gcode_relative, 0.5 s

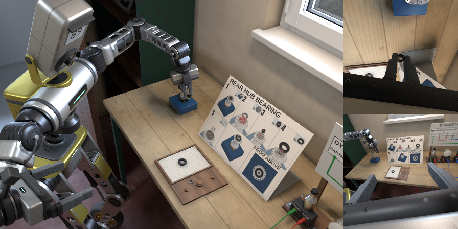R 321 -373 441, 47 84 -26, 88 -46 10, 110. L 407 352 172, 19 0 -98, 84 52 16, 15. Base. Camera 664 -742 1019, -22 73 -65, 96 29 0

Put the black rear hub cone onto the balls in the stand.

T2 G91 G1 X-42.5 Y97.8 Z12.9 A-1.1 B7.4 C16.2 S9.7
